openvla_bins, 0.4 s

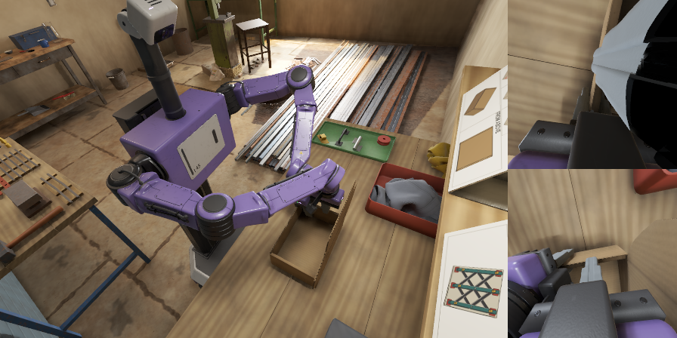R 258 141 845, 21 60 77, 83 31 -47, 0. L 219 163 920, 32 73 61, -53 67 -52, 15. Base. Camera 815, -13 -70 -71

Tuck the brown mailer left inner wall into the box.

128 128 128 128 128 128 0 128 128 128 128 128 128 28 128 128 128
